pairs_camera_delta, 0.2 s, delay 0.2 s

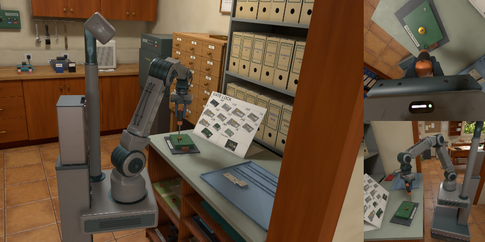R -8 -32 1650, -7 93 35, 98 13 -16, 32. Base. Camera 750, 7 -94 -35

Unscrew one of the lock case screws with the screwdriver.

position x=+0 y=-1 z=-1 rotation rx=-3.8 ry=+52.1 rz=+19.7 grip=-10 | base forward=+0 left=+0 turn_left=+0.0
